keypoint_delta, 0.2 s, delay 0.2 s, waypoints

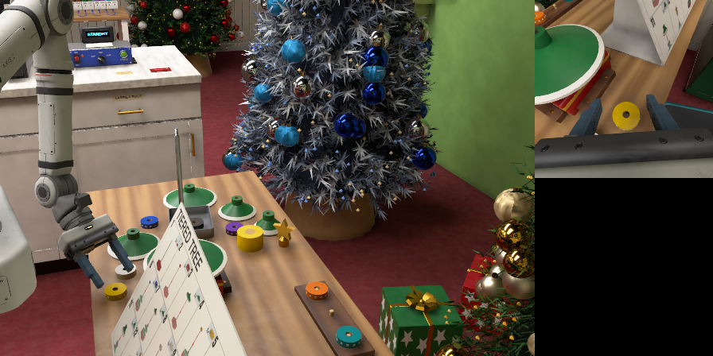R -319 657 961, 60 63 -49, -64 1 -77, 64. Camera 1429, 0 41 91, 100 0 0

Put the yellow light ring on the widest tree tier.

R500506499499501502501500501
